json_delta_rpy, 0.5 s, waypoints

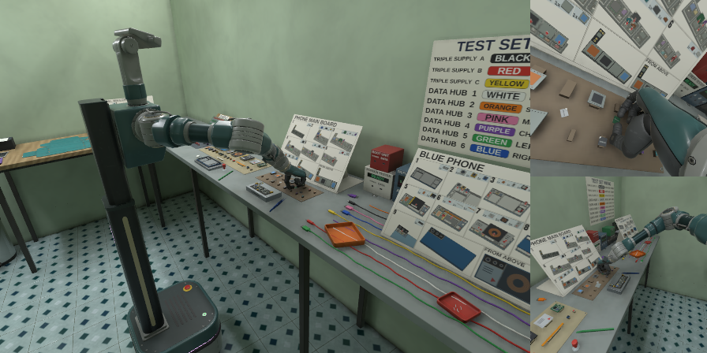R 579 -286 -1, 6 2 -100, 97 -22 5, 3, tips 18 33 106, 19 59 108, 6 43 67, -10 40 60, -22 40 54. Base. Camera -192 -1189 565, 51 76 -39, 82 -58 -5

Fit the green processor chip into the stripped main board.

{"arm": {"position": {"x": -0.8, "y": 0.1, "z": 11.5}, "rotation": {"roll": -0.1, "pitch": 0.1, "yaw": 0.1}, "grip": 0.01, "thumb": {"thumb_x": 0.0, "thumb_y": 0.4, "thumb_z": -0.2}, "index": {"index_x": 0.0, "index_y": -2.6, "index_z": -0.9}, "middle": {"middle_x": 0.0, "middle_y": 0.4, "middle_z": 0.8}, "ring": {"ring_x": 0.0, "ring_y": 1.1, "ring_z": 0.6}, "little": {"little_x": 0.4, "little_y": -0.1, "little_z": 0.2}}, "base": {"forward": 0.0, "left": -0.1, "turn_left": 0.0}}
